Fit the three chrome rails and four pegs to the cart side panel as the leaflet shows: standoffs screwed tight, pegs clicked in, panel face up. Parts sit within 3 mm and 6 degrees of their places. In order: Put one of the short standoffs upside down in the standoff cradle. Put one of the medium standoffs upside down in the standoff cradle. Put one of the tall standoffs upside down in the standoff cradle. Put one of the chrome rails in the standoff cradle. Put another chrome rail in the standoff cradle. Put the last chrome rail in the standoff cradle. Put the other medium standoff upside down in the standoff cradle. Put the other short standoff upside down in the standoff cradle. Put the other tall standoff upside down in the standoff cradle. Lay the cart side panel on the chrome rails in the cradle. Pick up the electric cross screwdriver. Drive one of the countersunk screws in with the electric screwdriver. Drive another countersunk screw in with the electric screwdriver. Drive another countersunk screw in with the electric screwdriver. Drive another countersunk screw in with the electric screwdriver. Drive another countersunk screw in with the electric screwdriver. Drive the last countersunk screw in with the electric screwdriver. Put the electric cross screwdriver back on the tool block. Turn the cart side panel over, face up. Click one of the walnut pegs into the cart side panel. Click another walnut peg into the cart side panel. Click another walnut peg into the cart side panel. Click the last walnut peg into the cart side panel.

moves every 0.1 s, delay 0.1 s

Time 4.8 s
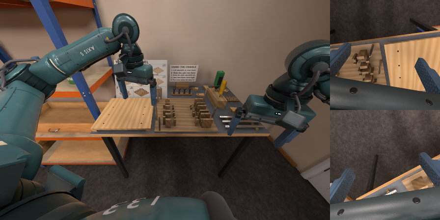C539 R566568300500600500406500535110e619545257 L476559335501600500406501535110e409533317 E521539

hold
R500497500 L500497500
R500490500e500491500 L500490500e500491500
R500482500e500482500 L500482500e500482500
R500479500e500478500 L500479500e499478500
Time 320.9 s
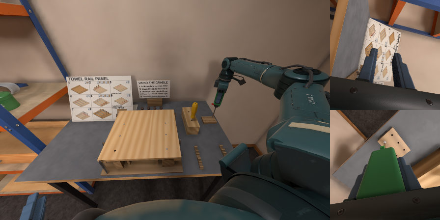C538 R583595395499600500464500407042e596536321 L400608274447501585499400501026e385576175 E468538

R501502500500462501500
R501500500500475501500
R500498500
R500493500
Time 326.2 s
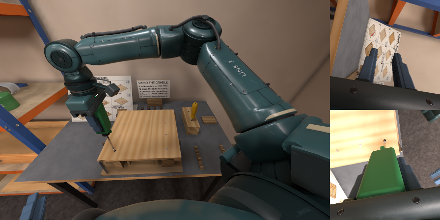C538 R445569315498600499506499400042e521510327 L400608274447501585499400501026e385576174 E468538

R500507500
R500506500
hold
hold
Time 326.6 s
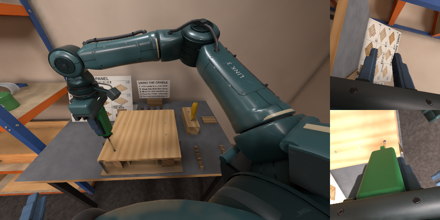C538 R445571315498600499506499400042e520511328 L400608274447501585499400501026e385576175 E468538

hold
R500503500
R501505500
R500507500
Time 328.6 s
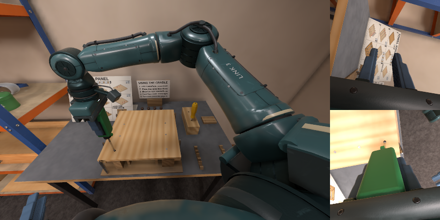C538 R445573315498600500507500400042e520512328 L399608274447501585499400501026e385576175 E468538

R500511500
hold
R500511500
hold
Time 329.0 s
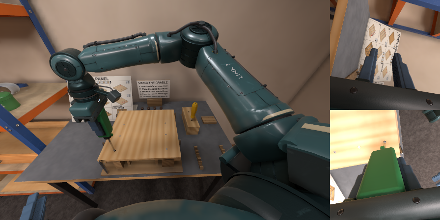C538 R445573315498600500507500400042e520512328 L399608274447501585499400501026e385576175 E468538

R500511500
R500511500
hold
R500511500
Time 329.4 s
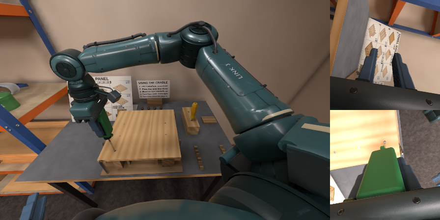C538 R445573315498600500507500400042e520512328 L399608274447501585499400501026e385576175 E468538

hold
R500511500
hold
R500511500
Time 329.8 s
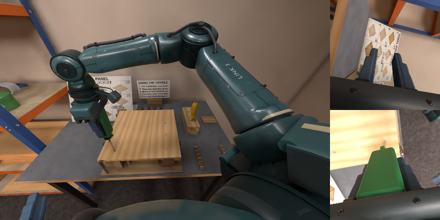C538 R445574315498600500507500400042e520512328 L399608274447501585499400501026e385576175 E468538

hold
R500511501
hold
R500511500
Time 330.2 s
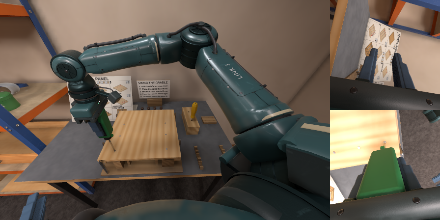C538 R445574315498600500508500400042e520512328 L399608274447501585499400501026e385576175 E468538

R500511500
hold
R500511500
hold
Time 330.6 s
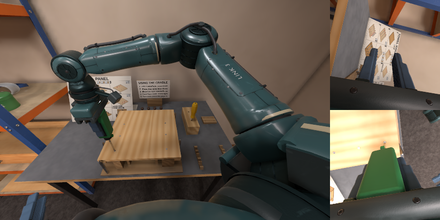C538 R445574315498600500508500400042e520512328 L399608274447501585499400501026e385576175 E468538

R500512500
hold
hold
hold
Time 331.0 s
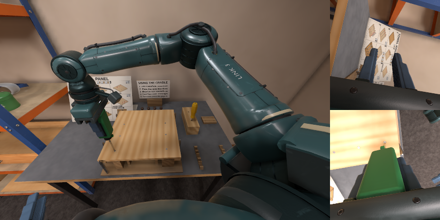C538 R445574315498600500508500400042e520512328 L399608274447501585500400501026e385576175 E468538

R503500503
R508490508
R520482518500502500500
R532480528
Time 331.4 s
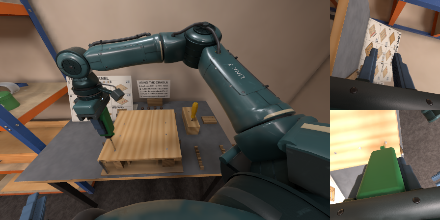C538 R450570318497600499506499400042e525511329 L400608274447501585499400501026e385576174 E468538

R539486533e541497508
R542493537e543500507
R544496538e543504506
R545497538500500499500e542506504
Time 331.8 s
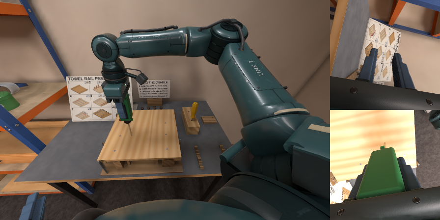C538 R467567334497600500506500400042e543512333 L400608274447501585499400501026e385576174 E468538

R544498538e539507502
R543499538e537508500
R543499538e535509498
R544499538e532509497
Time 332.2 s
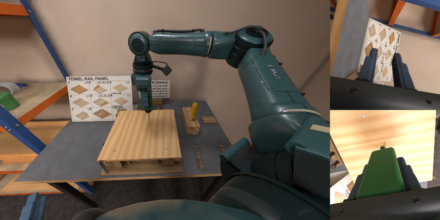C538 R485566350497600500506500400042e560515333 L400608274447501585499400501026e385576174 E468538

R544499538500500499500e529508496
R544499537e525508496
R543500537e522509496
R543502538e518508496
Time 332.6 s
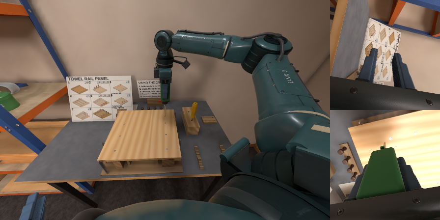C538 R504566366498600499506500400042e571519331 L400608274447501585499400501026e385576174 E468538

R543504538e515506496
R543505537
R543507537
R542511537
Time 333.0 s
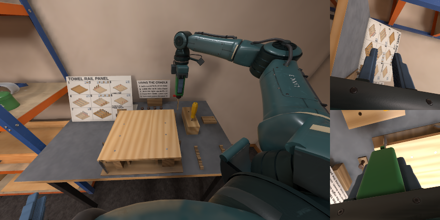C538 R523569383498600500506500400042e577523330 L400608274447501585499400501026e385576174 E468538

R538514533
R533517529500499499500
R523517520
R513516512
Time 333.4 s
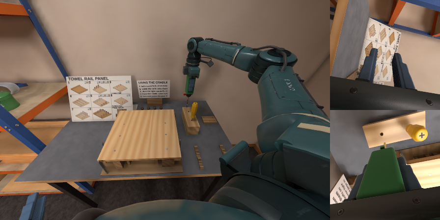C538 R537576395498600499507499400042e576527331 L400608274447501585499400501026e385576174 E468538

R505509505
Re499497500
hold
hold
